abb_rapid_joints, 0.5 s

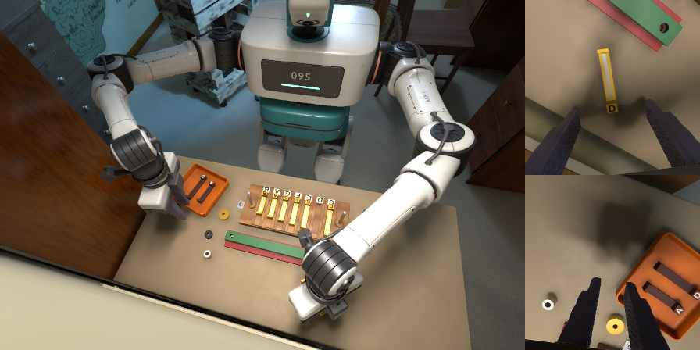R joints 104 46 -92 93 -80 97 -54, 489 -242 88, 0 1 -100, -98 -19 0, 30. L joints 101 13 -103 52 -84 87 -99, 629 147 49, 11 10 -99, -68 74 0, 81. Torso joints 248. Base. Camera 704 79 715, -49 -19 -85, -25 97 -7
T_ROB_R: MoveAbsJ [103.8,45.7,-92.4,92.8,-79.7,96.8,-53.6], vmax, fine, tool0;
T_ROB_R: g_MoveTo 29.6;
T_ROB_L: MoveAbsJ [100.9,12.6,-102.6,51.6,-83.8,87.3,-99.4], vmax, fine, tool0;
T_ROB_L: g_MoveTo 81.3;
Set_torso [248.4];
Set_base [0.0,0.0,0.0];

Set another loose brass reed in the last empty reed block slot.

T_ROB_L: MoveAbsJ [98.7,12.9,-103.4,53.0,-85.1,84.6,-98.2], vmax, fine, tool0;
T_ROB_L: g_MoveTo 25.8;
